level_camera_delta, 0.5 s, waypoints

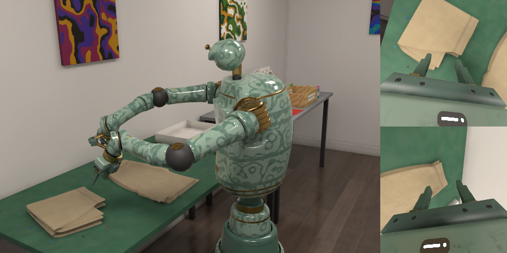R -406 584 1735, -23 74 63, -71 -57 41, 60. L -375 600 1403, -50 83 25, 50 5 86, 58. Base. Camera 764, -1 27 96, 100 3 0

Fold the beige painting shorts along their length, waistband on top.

R500500500 L510500499501500493500 B500500500
